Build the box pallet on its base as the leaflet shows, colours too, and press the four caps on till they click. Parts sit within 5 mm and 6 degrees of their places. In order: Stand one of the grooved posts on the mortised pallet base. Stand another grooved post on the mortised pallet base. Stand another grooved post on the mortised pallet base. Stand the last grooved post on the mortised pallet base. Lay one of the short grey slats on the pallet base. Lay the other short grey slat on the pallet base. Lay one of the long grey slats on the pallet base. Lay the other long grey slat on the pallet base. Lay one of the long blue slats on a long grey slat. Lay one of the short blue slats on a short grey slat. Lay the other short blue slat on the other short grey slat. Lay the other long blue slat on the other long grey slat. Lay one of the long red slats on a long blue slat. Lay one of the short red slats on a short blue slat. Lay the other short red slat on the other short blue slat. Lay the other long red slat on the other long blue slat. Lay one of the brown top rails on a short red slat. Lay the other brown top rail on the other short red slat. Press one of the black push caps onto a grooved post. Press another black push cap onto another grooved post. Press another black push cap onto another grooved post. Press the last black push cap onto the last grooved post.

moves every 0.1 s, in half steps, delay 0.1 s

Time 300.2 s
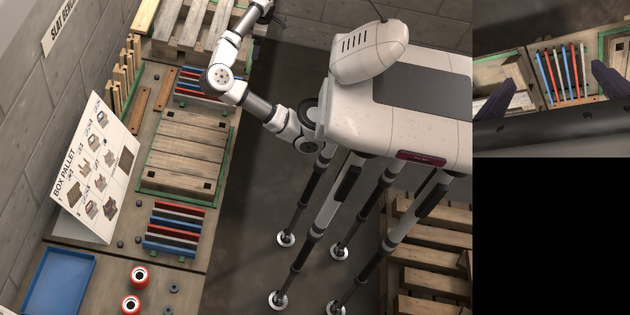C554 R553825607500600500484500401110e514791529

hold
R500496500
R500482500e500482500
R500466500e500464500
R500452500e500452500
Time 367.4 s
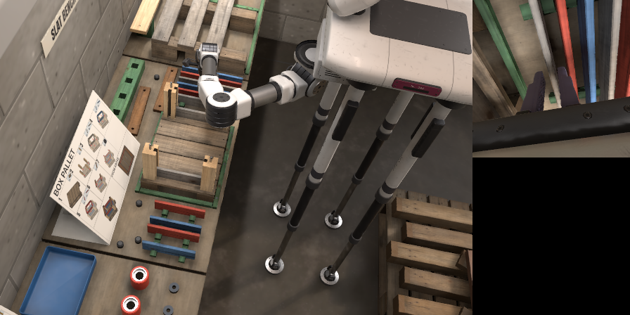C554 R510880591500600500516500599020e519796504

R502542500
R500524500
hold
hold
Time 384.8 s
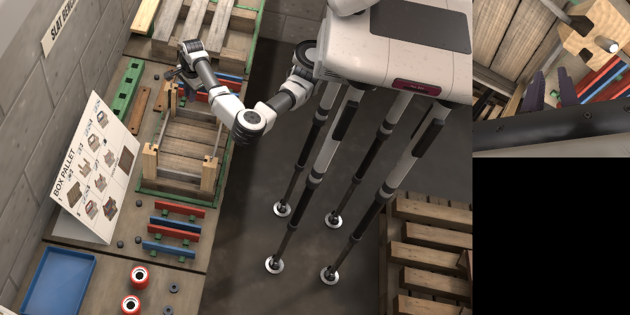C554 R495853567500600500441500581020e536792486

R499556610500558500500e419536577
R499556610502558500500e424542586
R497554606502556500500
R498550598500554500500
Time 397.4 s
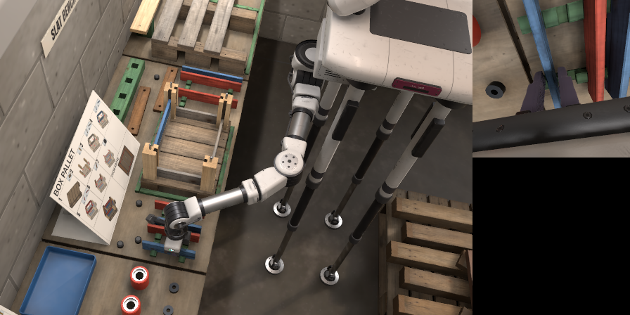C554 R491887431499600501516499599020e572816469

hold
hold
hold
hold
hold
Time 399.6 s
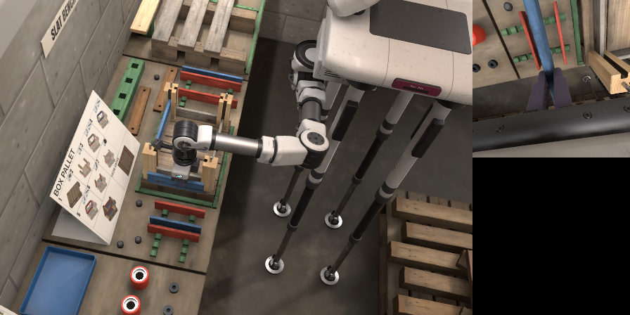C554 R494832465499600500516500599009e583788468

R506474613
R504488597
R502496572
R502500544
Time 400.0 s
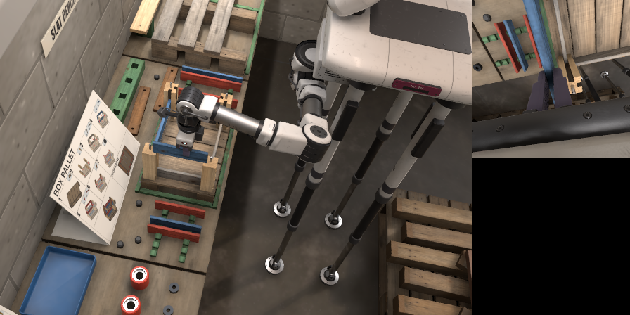C554 R495825487500600500516500599009e583783469

R500500518
R500500504
hold
hold
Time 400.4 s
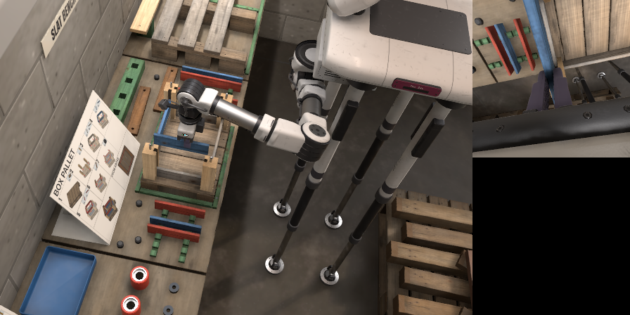C554 R496825493500600500516500599009e582783470

R500522500
R500542500
R500544500
R500536500
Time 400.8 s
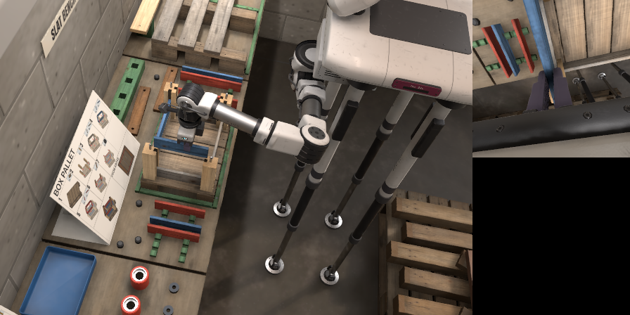C554 R496831493500600500516500599009e582785469

R500532500
R500538500
R500556500
R500576498
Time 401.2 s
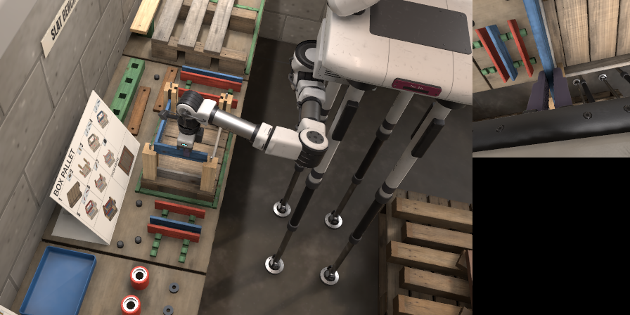C554 R496839493500600500516500599009e582788468

R500586500
R500584500
R500564500
R500542500
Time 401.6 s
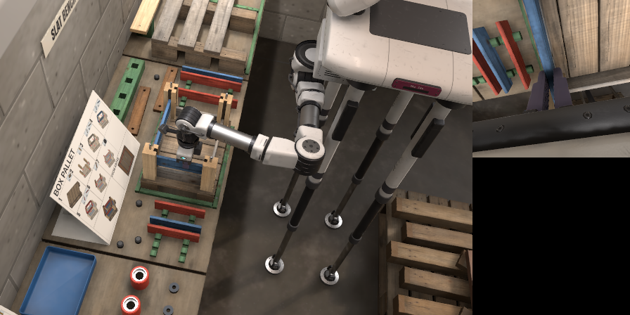C554 R496856493500600501516499599009e582796467

R500520500
R500506500
R500504500
hold
R500504500500500500511
hold
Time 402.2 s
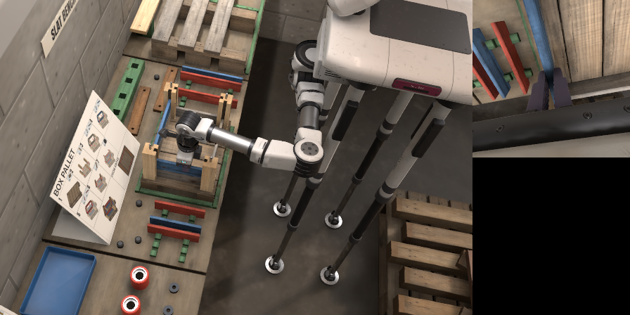C554 R496860493500600500516500599009e582799467

hold
hold
R500496500
R502474500
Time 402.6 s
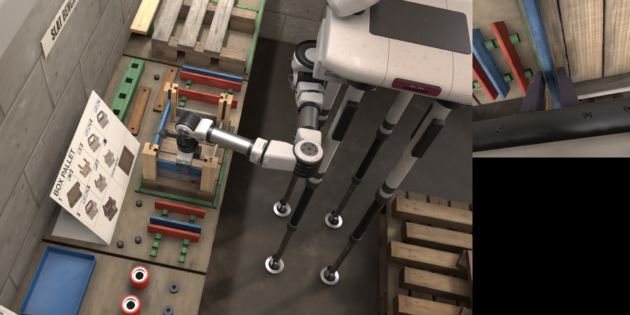C554 R496860493500600500516500599020e582799467

R500454498
R499446494
R495454488
R489476469
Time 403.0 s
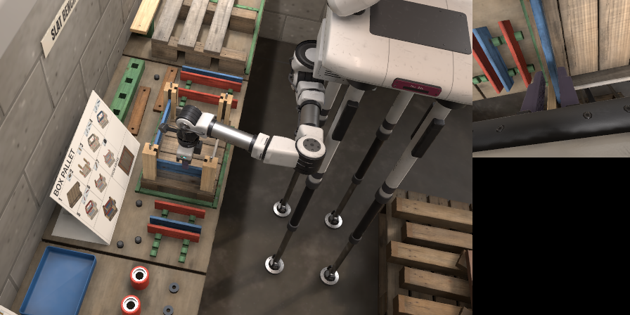C554 R496851492500600500516500599020e583795467

R482502450e492512499
R476530428
R471550413
R470564409
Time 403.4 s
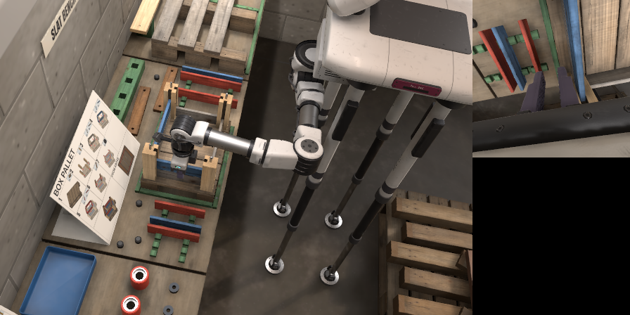C554 R491853480500600501516499599020e581796467

R472572411
R473574419
R476568428
R483554446
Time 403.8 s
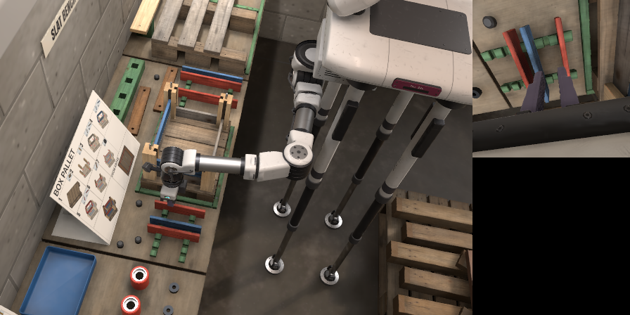C554 R485868463500600501516499599020e576804467

R487536463
R494518481
hold
hold
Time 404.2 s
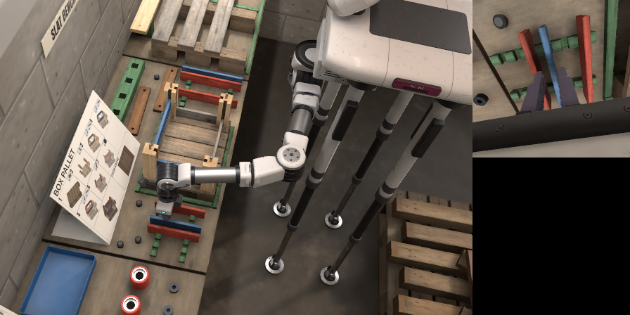C554 R483874456500600501516499599020e572808468

hold
hold
R522504496
R545510494
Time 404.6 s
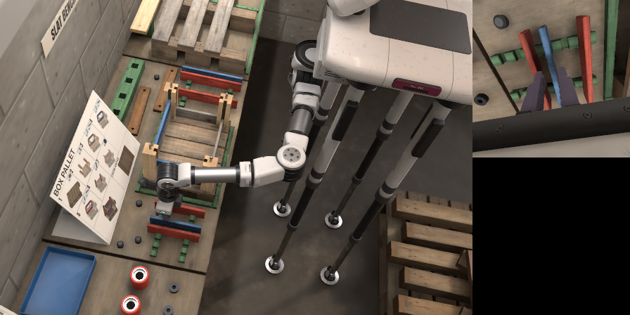C554 R483874456500600501516499599020e572808468

R559514491
R555520491
R537534493
R514548497
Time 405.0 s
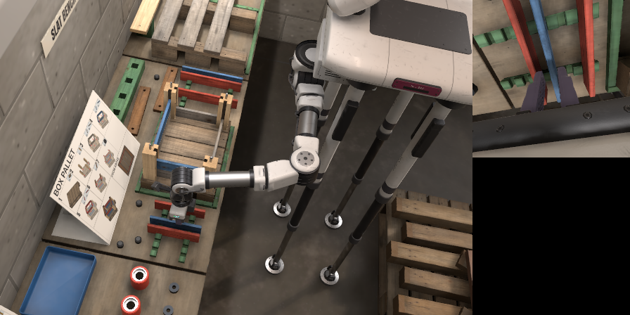C554 R494878454499600500516500599020e582809466

R502546502
R500536500
R500520500
hold
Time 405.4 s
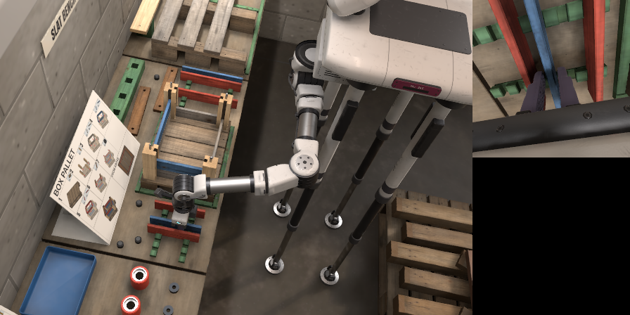C554 R495886454500600501516499599020e584813467

hold
hold
R500500500500500500480
hold
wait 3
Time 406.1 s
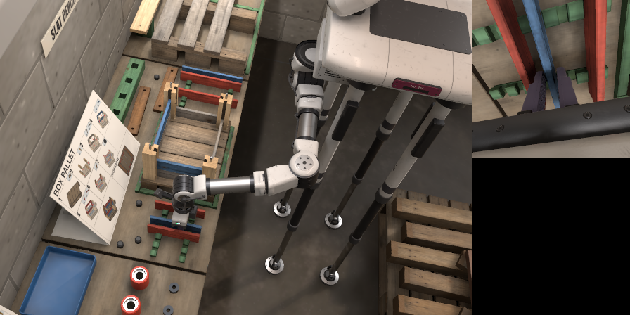C554 R495887454500600501516500599011e583814467

hold
R500486500
R500462500
R500436500
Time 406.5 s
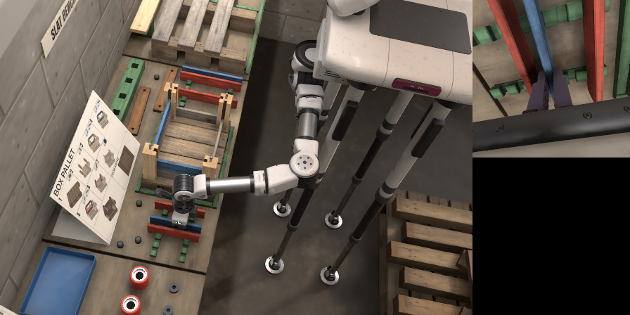C554 R495885454500600501516500599009e584813467

R500420500e508468499
R501408512
R503402532
R506398551
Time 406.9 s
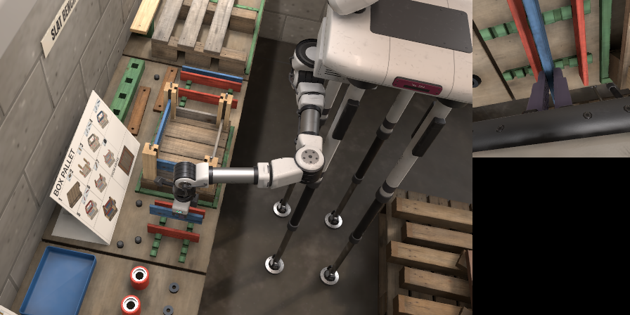C554 R495868456499600500516500599009e585806466

R507394561
R506394567
R506394569
R508398573
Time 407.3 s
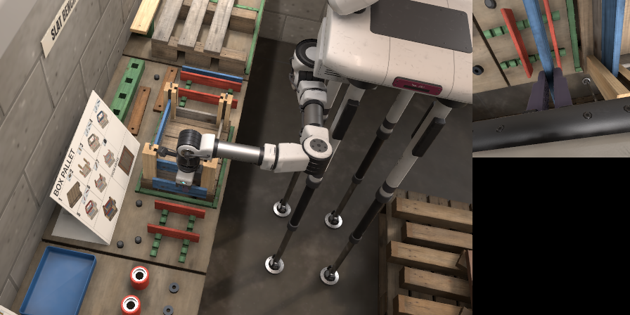C554 R497845468499600500516500599009e587795467

R507404579
R508414589
R510428599
R510448611
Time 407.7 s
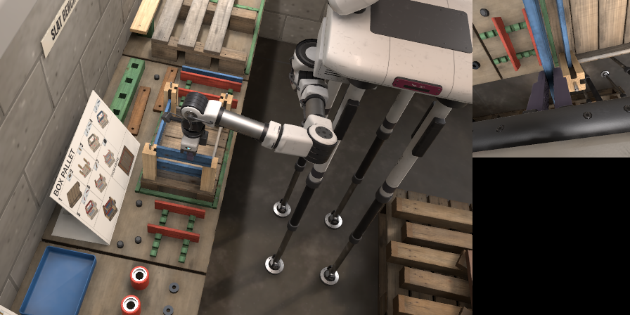C554 R499826486500600500516500599009e587783469

R510468619
R511486623502500500500
R511500625
R511510625
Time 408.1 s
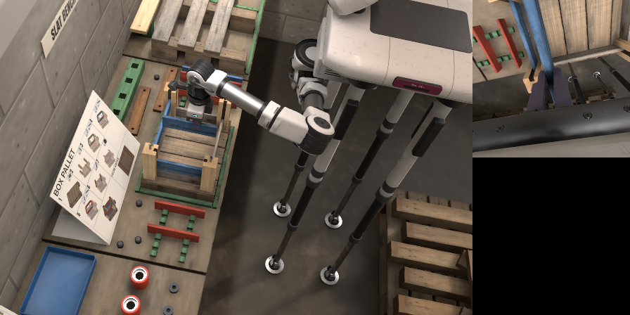C554 R502820510500600500516500599009e583776471

R511512625
R511514625e440488521
R511514627e422508519
R512512621e418508523
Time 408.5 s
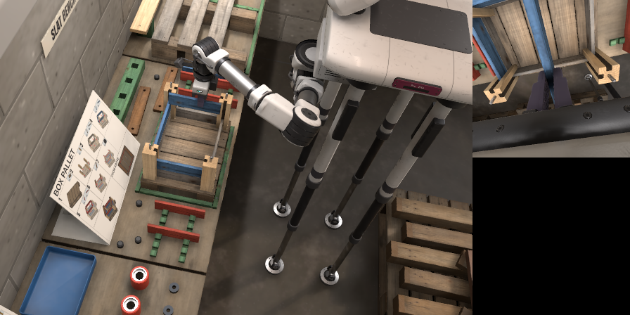C554 R505823536500600500516500599009e573772474

R510510613e419494531
R510510595e423508528
R506508571e436518521
R503504540e463512513
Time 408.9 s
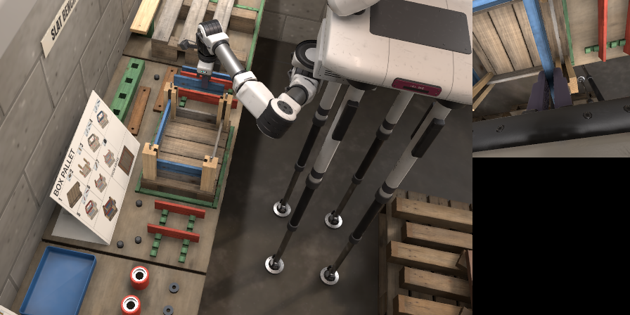C554 R508825558500600500516500599009e556773480

R501502516
R502500504
hold
hold
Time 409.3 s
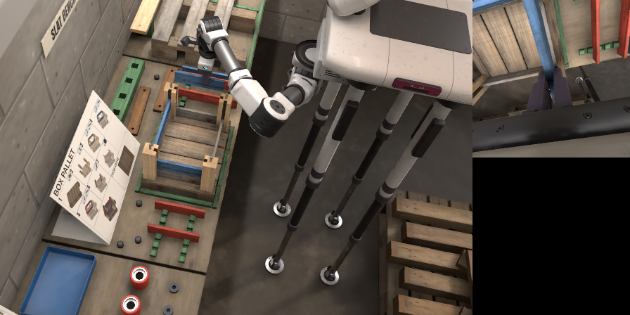C554 R508826562500600500516500599009e551774482

hold
R500520500
R498540500
R498544500
R500536500
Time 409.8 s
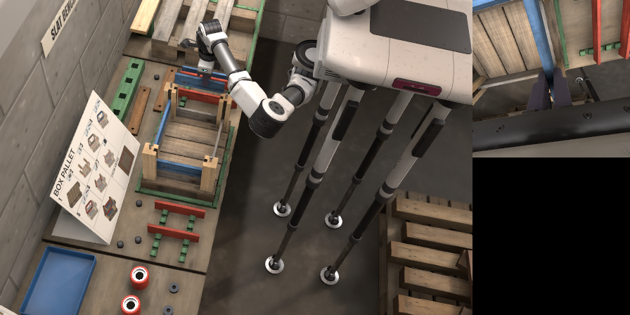C554 R508830562500600500516500599009e550776482

R500532500
R500536500
R500556500
R500578500
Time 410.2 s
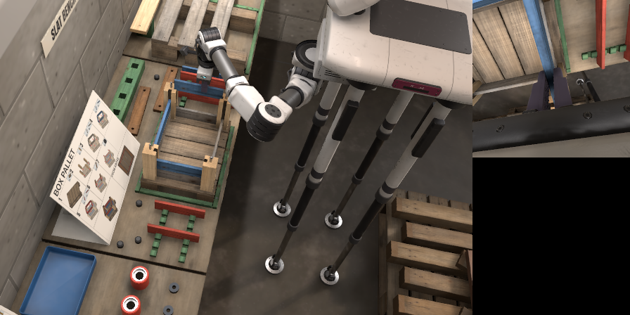C554 R508837562500600500516499599009e549779481

R500586500
R500582500
R502564500
R500542500
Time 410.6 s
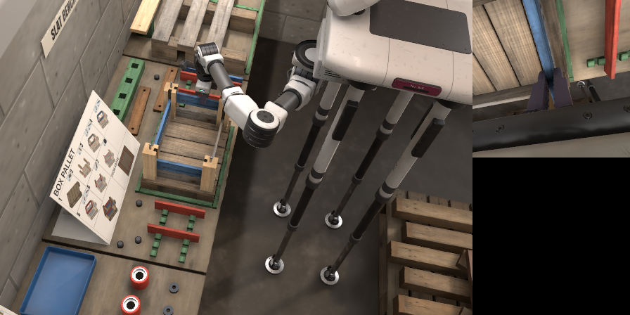C554 R508854562501600501516499599009e547786481

R500520500
hold
hold
R500502498500500500511
hold
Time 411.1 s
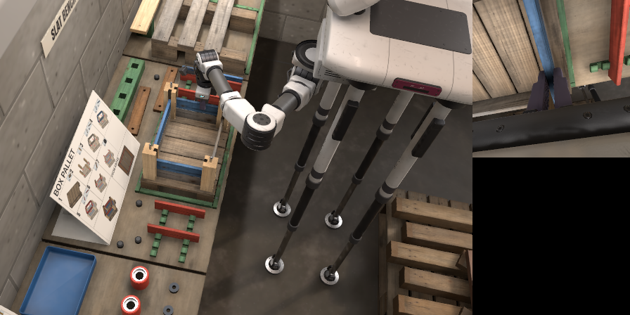C554 R508860562500600501516499599009e546789481

hold
R500502500
R500496500
R500476500
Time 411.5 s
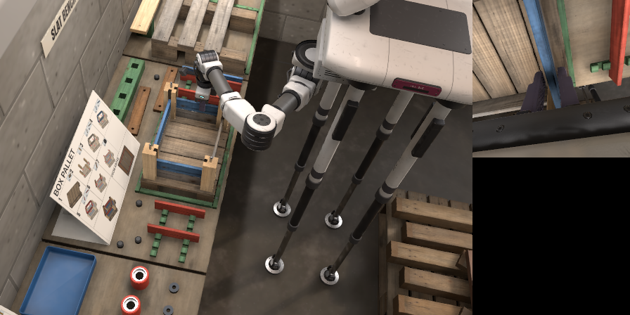C554 R508860562500600501516499599020e546789480

R500454502
R499444512
R496448526e485478515
R492464551e457484532
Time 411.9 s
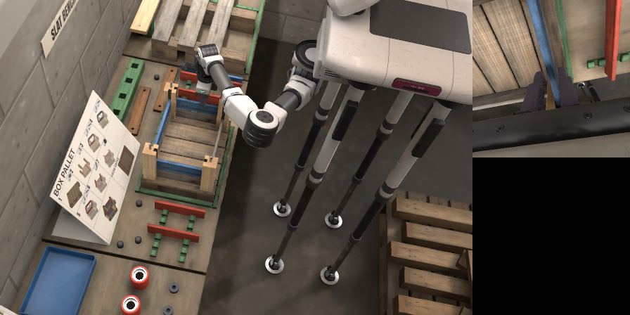C554 R508852563500600501516499599020e546785481

R487484577e431488552
R487502599e413490573
R486516611e408496586
R484528615500500502500e410506595
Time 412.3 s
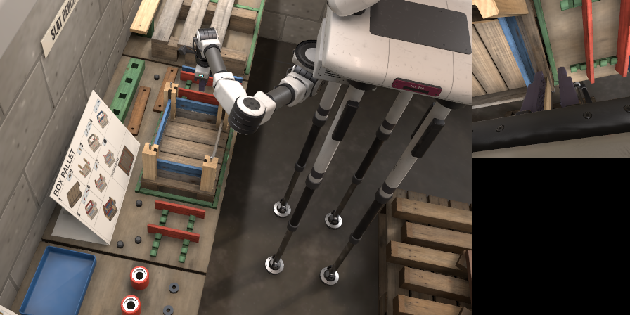C554 R506848577501600500516499599020e534782492

R484540613
R487550607
R487558605
R485562603
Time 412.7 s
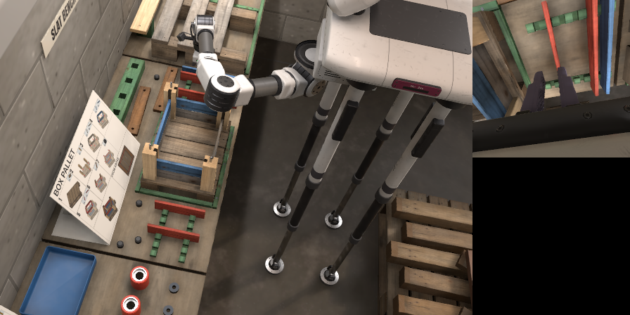C554 R503856601500600500516500599020e516784512

R485562601
R488558593
R489552583
R491540563
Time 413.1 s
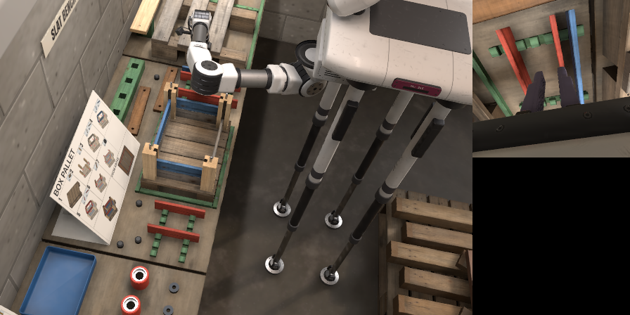C554 R501868622501600500516500599020e506792534

R494528544
R496514522
hold
hold
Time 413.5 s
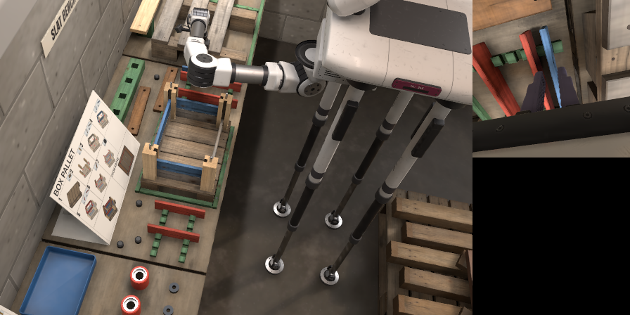C554 R499875632501600500516500599020e503796544

hold
R529504494
R557508491
R577510489
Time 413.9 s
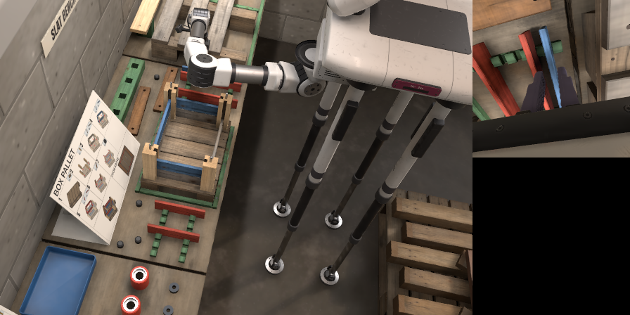C554 R501875632500600501516499599020e503796543

R577514489
R555530491
R529546494
R510550499
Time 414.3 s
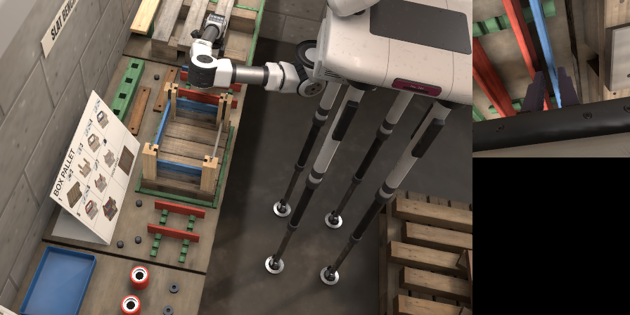C554 R516879629500600500516500599020e503796543

R504542500
R500524500
hold
hold
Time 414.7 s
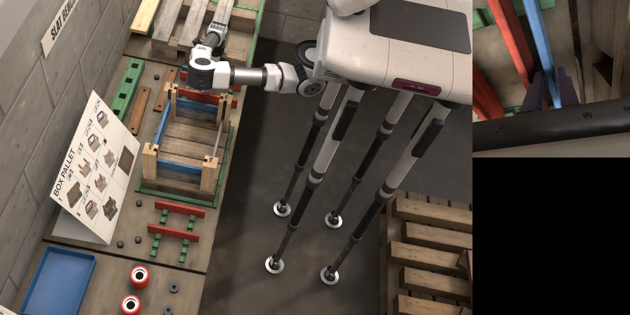C554 R517887629500600500516500599020e503801544

hold
R500500500500500500480
hold
hold
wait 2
